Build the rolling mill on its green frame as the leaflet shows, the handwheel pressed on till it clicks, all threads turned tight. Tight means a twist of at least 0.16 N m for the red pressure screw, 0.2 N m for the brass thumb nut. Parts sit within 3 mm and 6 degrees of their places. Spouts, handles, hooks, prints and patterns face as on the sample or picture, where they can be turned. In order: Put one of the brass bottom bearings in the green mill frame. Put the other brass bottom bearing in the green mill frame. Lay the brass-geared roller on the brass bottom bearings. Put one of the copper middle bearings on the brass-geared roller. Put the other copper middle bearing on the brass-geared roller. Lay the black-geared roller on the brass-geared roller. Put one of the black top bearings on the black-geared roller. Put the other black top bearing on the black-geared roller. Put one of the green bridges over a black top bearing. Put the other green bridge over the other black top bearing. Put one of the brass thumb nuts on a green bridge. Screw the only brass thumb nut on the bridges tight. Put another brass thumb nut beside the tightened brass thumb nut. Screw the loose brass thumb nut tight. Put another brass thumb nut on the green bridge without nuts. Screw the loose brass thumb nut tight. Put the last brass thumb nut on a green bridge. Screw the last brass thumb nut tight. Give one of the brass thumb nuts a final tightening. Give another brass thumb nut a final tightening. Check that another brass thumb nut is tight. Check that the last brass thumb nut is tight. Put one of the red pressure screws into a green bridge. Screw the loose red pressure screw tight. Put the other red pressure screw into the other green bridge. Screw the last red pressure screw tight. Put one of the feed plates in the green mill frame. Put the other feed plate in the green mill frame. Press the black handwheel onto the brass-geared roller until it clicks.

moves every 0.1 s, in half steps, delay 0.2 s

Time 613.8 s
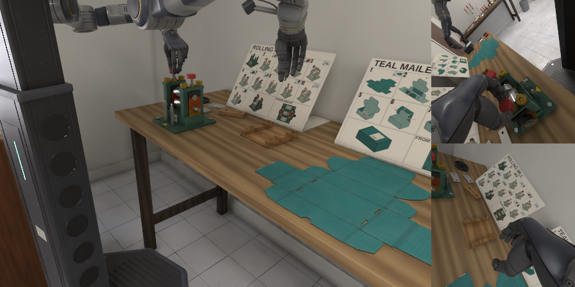C524 R545540460500600500527500596044t515517624i522576626m504576626r487576621l473578609e510483363 L459552542500600500448500585024t515474624i524434625m507435625r490457556l478458550e373509560

Lt500502500i500497500m500498500
Lt500503500i500496500m500497500
Lt500504500i500495500m500494500r500500501l500500501
Lr500503503l500502504
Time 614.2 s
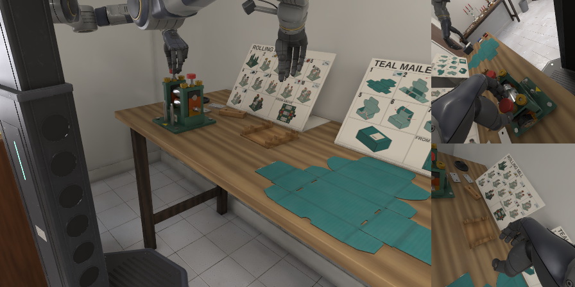C524 R545540460500600500527500596044t515517624i522576626m504576626r487576621l473578609e510483363 L459552542500600500448500586030t515477625i524431625m507432625r490457556l478458550e373509560

Lr500503504l501503504
Li500499500r500503504l500501503
Lr500500506l500500502
Ll500500502
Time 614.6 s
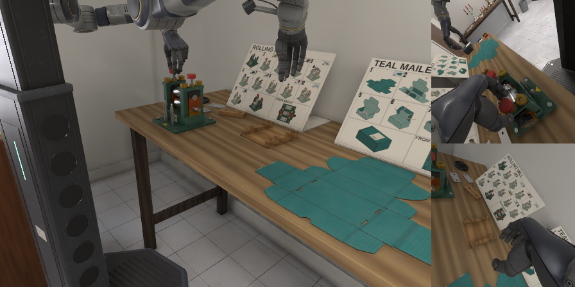C524 R545540460500600500527500596044t515517624i522576626m504576626r487576621l473578609e510483363 L459552542500600500448500586037t515480625i524428625m507427625r490460560l478460554e373509560

Lt500499500
Lr500500502l501500502
hold
Ll500500502
Lt500494500i500504500m500505500l500501502
hold
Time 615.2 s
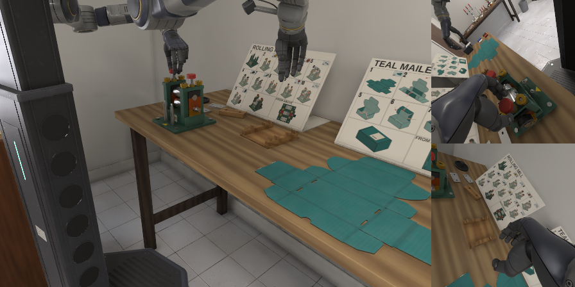C524 R545540460500600500527500596044t515517624i522576626m504576626r487576621l473578609e510483363 L459552542500600500448500586036t515479625i524427625m507427625r490460566l479460558e373509560

Lt500494500i500504500m500505500
Lt499500500i500504500m500505500
Li500504500m500505500
Li500505500m499500500
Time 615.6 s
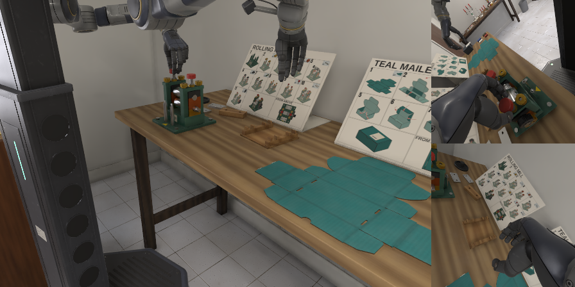C524 R545540460500600500527500596044t515517624i522576626m504576626r487576621l473578609e510483363 L459552542500600500448500586027t515475625i524432625m507433625r490460566l478461559e373509560

Lt501489497i499503499m500504498
Lt502475493i499507498m499509496r500500497l501499498
Lt502473492i499509497m500511496
Lt502475492i499510497r500500497l501500497
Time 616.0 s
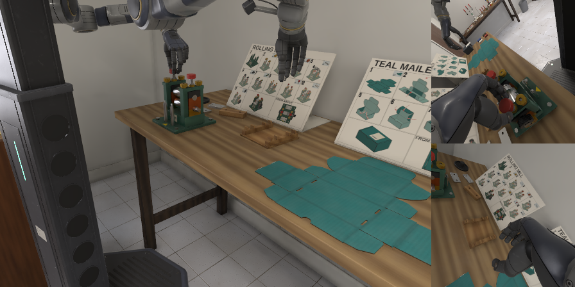C524 R545540460500600500527500596044t515517624i522576626m504576626r487576621l473578609e510483363 L459552542500600500448500586025t515474624i524434625m506434625r490460566l479461559e373509560

Li498511497m500512496r500500497l500500498
Lm499512495r500500497l500500498
L499498498502504499500r500500497l500500498
L499498498502518499500e516492504
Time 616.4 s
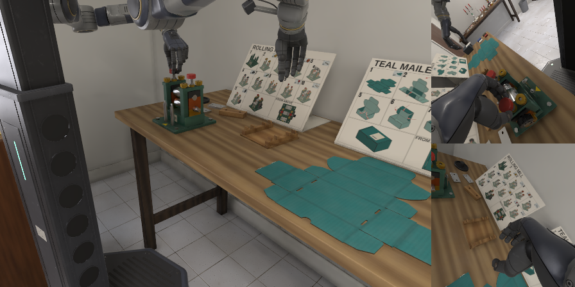C524 R545540460500600500527500596044t515517624i522576626m504576626r487576621l473578609e510483363 L459552542500600500448500586023t515473624i524434625m506434625r490460561l479460556e373509560

L499498498500530500500r500499497l500499498
L499498498500536500500t501475491l500499498
L498498499500538500500t500472490i498513496m500513495l500499498
L497498497500538500500t498469488i498515495m500514495r499499498l500499498e538492503
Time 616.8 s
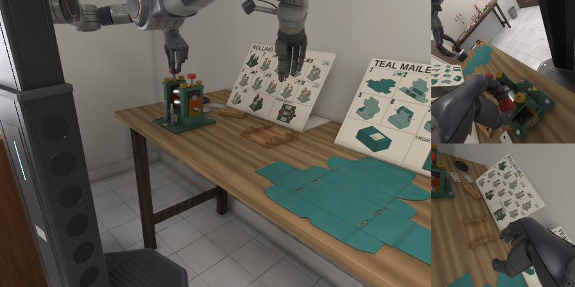C524 R545540460500600500527500596044t515517624i522576626m504576626r487576621l473578609e510483363 L460552542500600500466500594023t519473624i523434625m505436625r490459558l479460553e378508560

L497498497500538500500t497467487i498517494m500514494
L495498497500538500500t496467486r500499499l500499499
L495498497500538500500t495467486r500498499
L495498497500538500500t494467486e537490499
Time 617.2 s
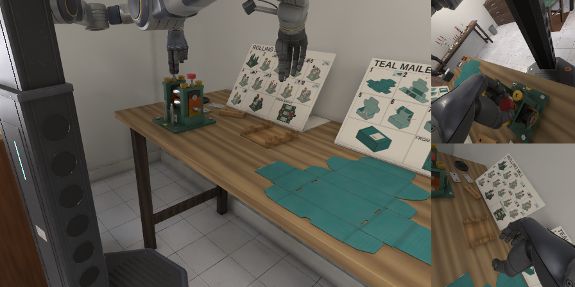C524 R545540460500600500527500596044t515517624i522576626m504576626r487576621l473578609e509483363 L460552542500600500493500600022t521472624i523434625m504437625r490458556l478458551e386507561

L495498497500538500500
L495498497501538502500e537486497
L495498497502538501500t492468487m502513494e535474498
L495498497502538499500e535466498
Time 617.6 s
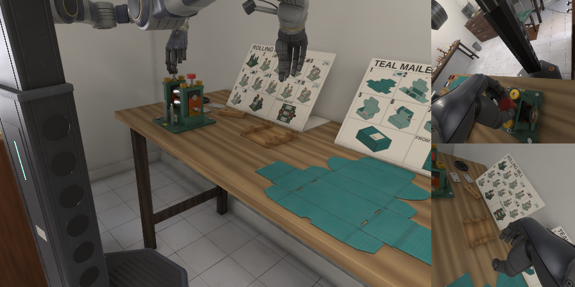C524 R545540460500600500527500596044t515517624i522576626m504576626r487576621l473578609e509483363 L460552542500600500520500598021t521471624i523434625m504437625r490457556l478458551e394505560

L498500499500538500500t491468487e534462496
L498500499500538500500t489468487e536464496
L499498498500534500500t488468486i499514495e529472493
L501498498500520500500
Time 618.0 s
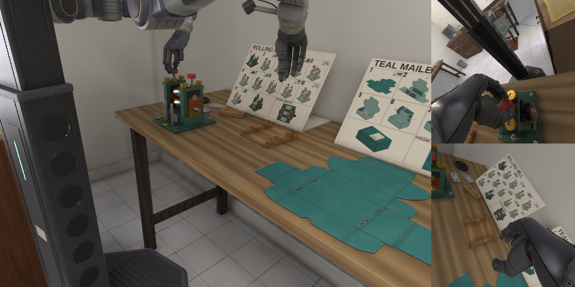C524 R545540460500600500527500596044t515517624i522576626m504576626r487576621l473578609e509483363 L459552542500600500546500589020t522471624i523436625m506435625r490457556l478458551e400497560

L503500497
Lt488469487i498509497m500517493
hold
Lt494480493i499506498m500512495
Lt498495499i500502500m499503499
Lt500501500i500499500m499499500
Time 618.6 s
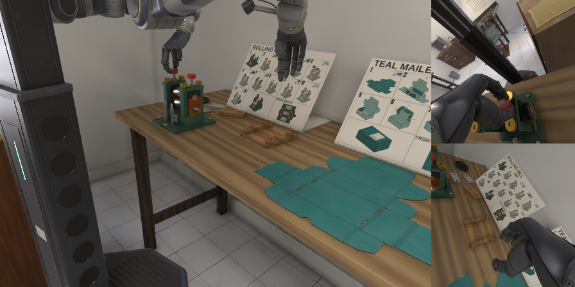C524 R545540460500600500527500596044t515517624i522576626m504576626r487576621l473578609e509483363 L458552543499600500554501584019t520471624i524438624m507434625r490457556l478458551e402496559

Lt499502500i500498500m499498500
Lt498503500i500497500m500497500
Lt497505500i500495500m500495500r500501501l500500501
Lt495507500i500492501m500495500r500502504l501502503
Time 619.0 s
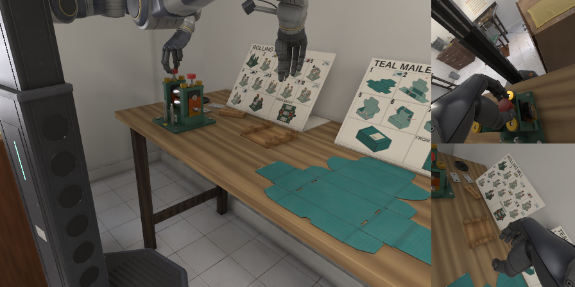C524 R545540460500600500527500596044t515517624i522576626m504576626r487576621l473578609e509483363 L459552542500600500554500584026t521474625i524434624m506432625r490457556l478458551e403496559

Lt495506500i499491501l501503504
Lt497502500i499496501r500501506l500501503
Lt498500500r500501505l500500502
Lt499499500r500501504l500500502
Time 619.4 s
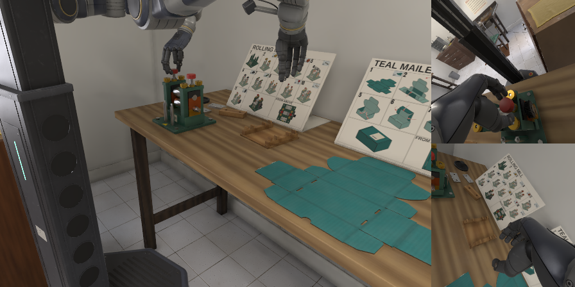C524 R545540460500600500527500596044t515517624i522576626m504576626r487576621l473578609e509483363 L460552542500600500554500584039t516481625i524426625m506427626r490459559l479460554e403496559

Lr500500502
L498498499500492500500r500500502l500500502
L498500499500464500500r500500502e472500504
L496500499500438500500l500500502
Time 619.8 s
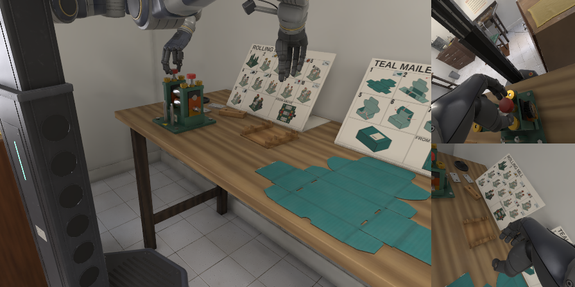C524 R545540460500600500527500596044t515517624i522576626m504576626r487576621l473578609e510483363 L459552542500600500553500585038t515480625i523426626m506427626r490460564l478460557e402496559

L496498501499428498500e434508511
L496498499499426498500l501500501
L498500499500426500500e430502504
L499500498500428500500
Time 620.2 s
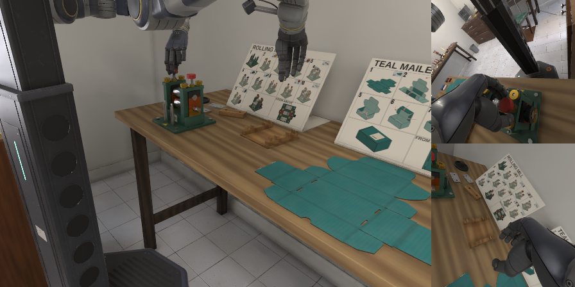C524 R545540460500600500527500596044t515517624i522576626m504576626r487576621l473578609e509483363 L459552542500600500503500600038t515480625i523426626m506427626r490460566l478460559e389497561

L498500499500428500500l500501501e429498498
L498498499499436498500
L498498499499464498500
hold
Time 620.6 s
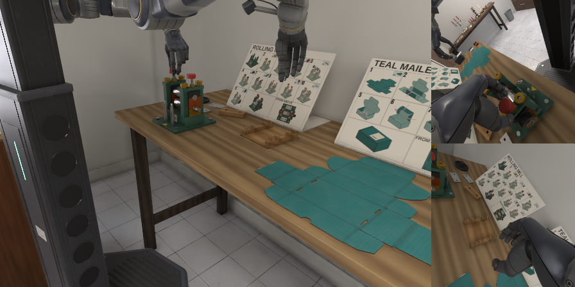C524 R545540460500600500527500596044t515517624i522576626m504576626r487576621l473578609e509483363 L459553542500600500452500588038t515480625i523426626m506427626r490460566l479461560e374496561

hold
L498500501500500500500
Lt500495500i500506500m500505500
hold
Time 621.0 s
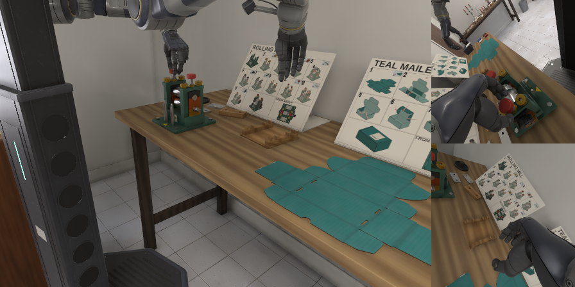C524 R545540460500600500527500596044t515517624i522576626m504576626r487576621l473578609e510483363 L460553542500600500448500586038t515480625i523426626m506427626r490460566l479461560e373497561

Lt500495500i500506500m500505500
Lt500495500i500506500m500505500
Lt500501500i500506500m501505500
Lt500501500i500501500m501506500
